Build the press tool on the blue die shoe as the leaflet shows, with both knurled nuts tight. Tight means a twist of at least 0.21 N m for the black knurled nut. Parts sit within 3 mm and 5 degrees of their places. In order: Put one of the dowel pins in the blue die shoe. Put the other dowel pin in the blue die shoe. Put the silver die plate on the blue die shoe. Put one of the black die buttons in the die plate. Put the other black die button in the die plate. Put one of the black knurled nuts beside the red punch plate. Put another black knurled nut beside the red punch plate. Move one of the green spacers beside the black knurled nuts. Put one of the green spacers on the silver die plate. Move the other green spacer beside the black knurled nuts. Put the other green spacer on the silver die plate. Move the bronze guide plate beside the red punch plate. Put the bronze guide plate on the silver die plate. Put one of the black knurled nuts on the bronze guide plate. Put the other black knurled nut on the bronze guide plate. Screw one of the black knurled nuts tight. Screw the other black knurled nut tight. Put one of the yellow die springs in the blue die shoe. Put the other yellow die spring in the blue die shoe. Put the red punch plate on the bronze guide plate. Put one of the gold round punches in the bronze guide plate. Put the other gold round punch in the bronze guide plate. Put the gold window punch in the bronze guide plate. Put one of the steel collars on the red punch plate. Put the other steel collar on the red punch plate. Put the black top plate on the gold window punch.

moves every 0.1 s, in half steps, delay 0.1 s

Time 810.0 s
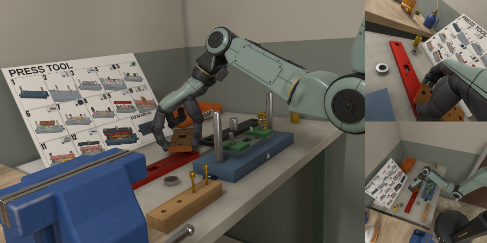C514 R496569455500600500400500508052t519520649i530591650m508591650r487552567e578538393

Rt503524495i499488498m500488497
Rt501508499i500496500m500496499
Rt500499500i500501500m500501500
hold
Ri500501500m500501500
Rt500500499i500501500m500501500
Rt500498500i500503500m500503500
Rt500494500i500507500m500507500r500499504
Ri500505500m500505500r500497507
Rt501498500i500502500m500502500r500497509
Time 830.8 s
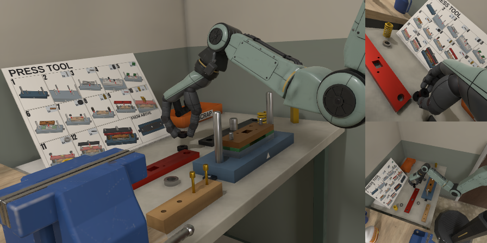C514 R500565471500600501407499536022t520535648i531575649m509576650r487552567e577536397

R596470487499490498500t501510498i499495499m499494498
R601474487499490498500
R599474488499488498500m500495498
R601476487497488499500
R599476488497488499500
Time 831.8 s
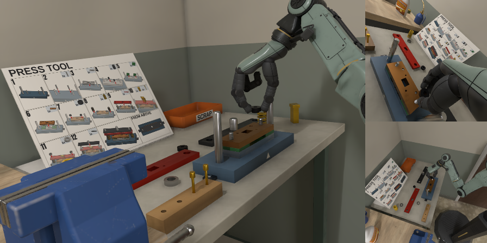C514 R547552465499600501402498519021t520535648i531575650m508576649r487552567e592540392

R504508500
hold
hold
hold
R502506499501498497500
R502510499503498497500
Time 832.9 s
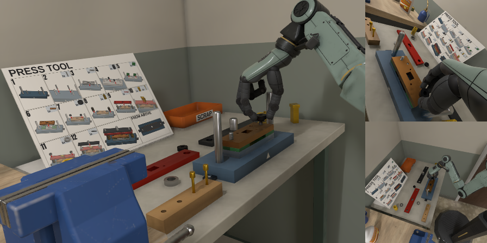C514 R549557465501600501402501517021t520535648i531575650m508576649r487552567e593540389

R500502500t500510497
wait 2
Rt500505499i499498499m500497499
Rt500500501i500499500m500499500
Rt500499500i500501500m500501500
Rm500501500
Rt500499500i500501500m500501500
Rt500499500i500501500m500501500
Rt500495500i500506500m500506500r500500501
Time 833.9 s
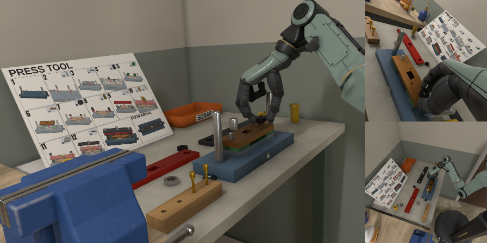C514 R549558465501600501402501517025t520533649i531577650m508577650r487552567e593540389

Rt500496500i500506500m500507500r500498505
Rm500505500r500499506
Ri500502500r500499506
R500488500r500499506
R500464500r500498505
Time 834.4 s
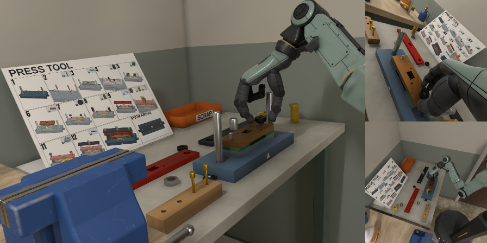C514 R549558465501600501402501517035t519529649i531583650m508584650r487551574e593540389

R484458502t500499500i500501500m500501500r500498504
R453472506
R424494510500498500500i500501500
R408512512500496500500r500500501
R399522513498496501500
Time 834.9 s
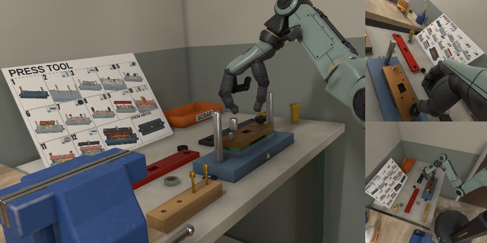C514 R535553466501600501401501516037t519528649i531584650m508585650r487548579e588539396

R399524513
R399524513501496502500
R399524513
R404522513502498504500
R412522512502498504500
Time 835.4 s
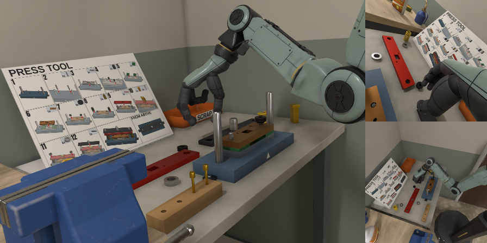C514 R510559469502600500401502513037t519528649i531584650m508585650r487548580e579536401

R435524509501498502500
R463528504
R486524502
R496514500
hold
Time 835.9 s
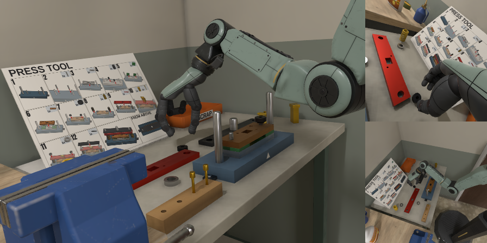C514 R497565471501600500401501512037t519528649i531584650m508585650r487548580e573533405

hold
hold
hold
R501520502501500502500
R501540502
R500544500
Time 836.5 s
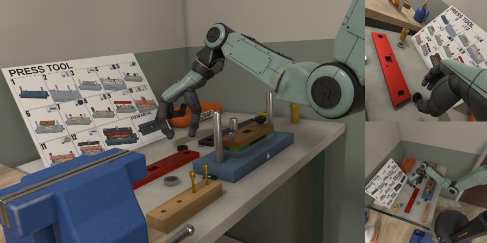C514 R497568471500600500401500512037t519528649i531584650m508585650r487548580e573534404

R500536500
R499528498
R499522498
R500510500
hold
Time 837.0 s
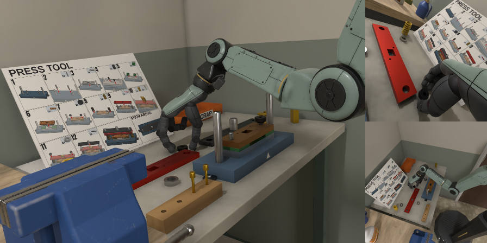C514 R497576471500600500401500512038t519528649i531584650m508585650r487548580e575534402

Rt500502500i500499500m500498500
Rt500505500i500496500m500495500
Rm500495500
Rt500505500i500496500m500495500
Rt500504500i500495500m500495500
Rt500504500m500495500
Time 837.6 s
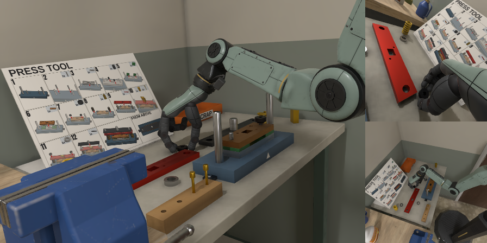C514 R497576471500600500401500512028t519532649i531580650m508579650r487548580e575534402

Rt500505500i500495500m500495500
Rt500499500i500495500m500499500
R500502500t500502499i500499500m500499499
Rt500507498i499499499m500497498r500500498
Rt501512497i499498498m500495498r500500496
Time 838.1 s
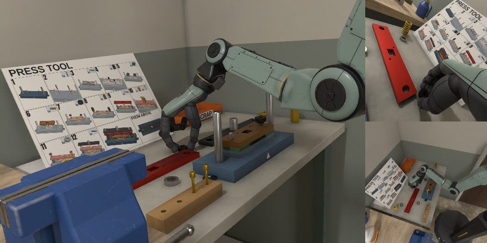C514 R497576471500600500401500512023t519533649i531575650m508575650r487548580e575534402

Rt501512497i499496498
Rr500500496
Ri499495499m500495498r500500497
Rr500500497
R500488500r500501497
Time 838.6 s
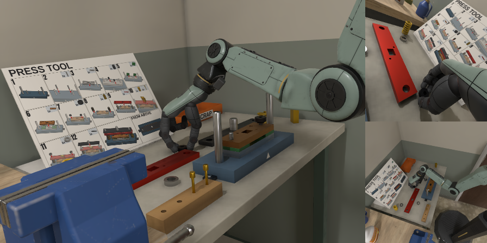C514 R497577471500600500401500512021t520536648i531576649m508575650r487548574e575534402

R500466500
R503442497r500501497
R509426490
R524432473498500501500r500501497
R546452449498502501500
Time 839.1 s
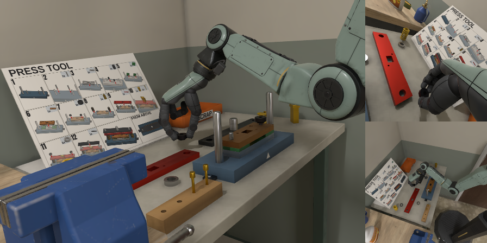C514 R498565470500600501401500512021t520536648i531576650m508575649r487550570e574534403

R561470432500504500500
R565476426499504498500r500501499
R565476426497504499500
R565478428497504499500
R561480432
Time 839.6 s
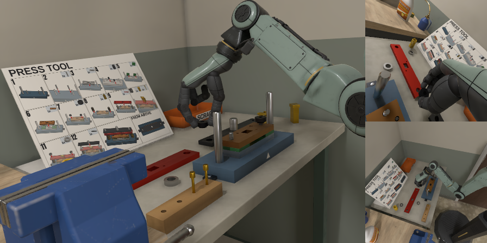C514 R513555453499600501401499515021t520536648i531576650m508575649r487551568e584540389

R555482439497502499500
R541494453
R525512472
R512518487
R504512494499502498500
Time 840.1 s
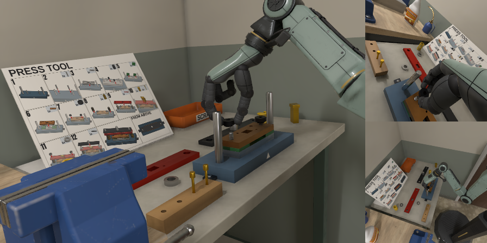C514 R526553439499600501401499517021t520536648i531576650m508575649r487551567e593542376

R501506497499502498500
hold
hold
hold
hold
hold
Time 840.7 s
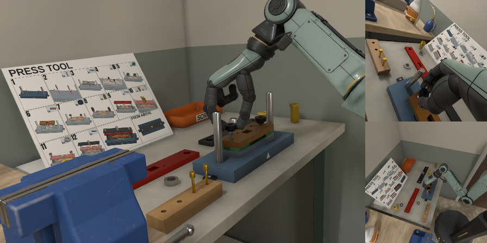C514 R527555438500600500402500518021t520536648i531576650m508575649r487551567e594542374

R500500500
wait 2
R501504502498500501500
R503510501499500503500
R502510499499500503500
R502508499
R500510500
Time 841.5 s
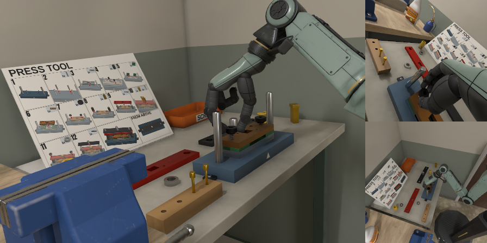C514 R527556438498600499402499518021t520536648i531576650m508575649r487551567e594542373

R500514500
R500510500
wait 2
Rt500505499i500497499m500497499
Rt500499500i500499500m500499500
Ri500501500m500501500
hold
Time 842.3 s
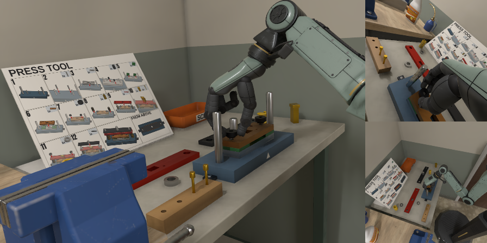C514 R527559438498600499402499518023t519534648i531577650m508576650r487551567e595542372

Rt500499500i500501500m500501500
Ri500502500m500502500
Rt500495500i500506500m500506500r500500501
Rt500495500i500506500m500508500r500498506
Ri500504500m500506500r500499506
Rm500502500r500499506
R500490500r500499506
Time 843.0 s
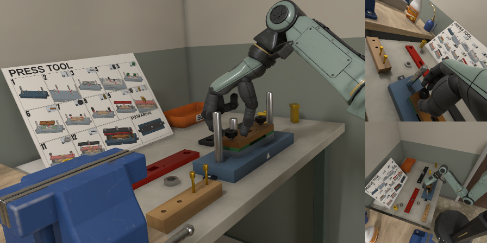C514 R527559438498600499402499518036t519529648i531584650m508584650r487550574e595542372

R500472500r500499505
R500464500r500499504
R501466502
R501476502
R500488500
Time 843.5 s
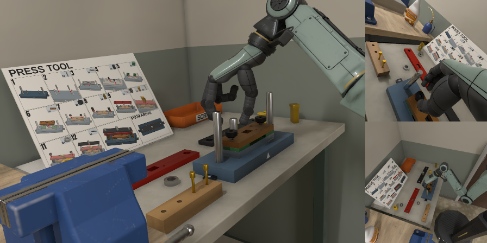C514 R527551438498600499402498518036t519529648i531584650m508584650r487548579e593542375

hold
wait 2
Rt505502501i500505501m500501501
Rt534518498i502529500m500516504r500499508
Rt557541483i503561488m500546503r498510540
Rt555562463i503571473m498581484r494559563
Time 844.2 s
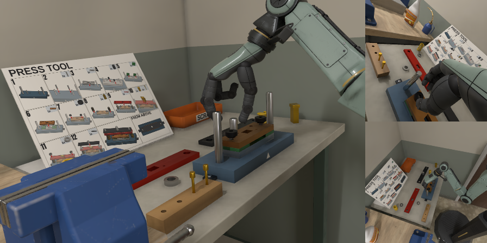C514 R527551438498600499402499518041t541538649i532603651m508594653r487547585e593542376

Rt524570449i501550473m497576472r491612536
Rt493556456i500524482m498547472r493612493
Rt485533474i500510491m499518484
Rt494510491i500503497m500503496
Rt496496507i501492507m500470520r501493506
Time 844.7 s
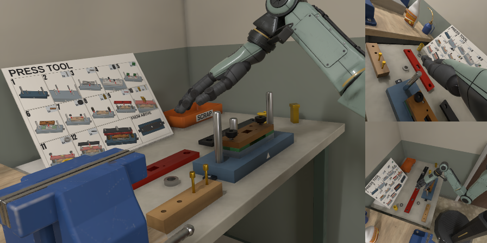C514 R527551438498600499402499518035t575620591i534667621m506680626r477668622e593542376

Rt490486517i503482516m500404521r504436527
Rt478480521i503476518m501375474r508384499
Rt469479515i501477515m501408430r508393447
R500500500t471489506i500483509r501441432
Rt482495500i500490504r500488457
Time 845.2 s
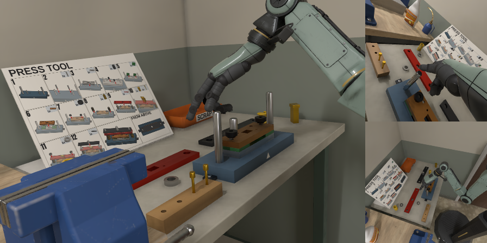C514 R527551438499600499402499518000t560600614i537643640m507551607r485556618e593542376

Ri500494502m500501493r501500484
Rt502491498m500500498r501501493
R508494503t500496499r501501496
R522482506500498500500t499497500
R545482514502496499500
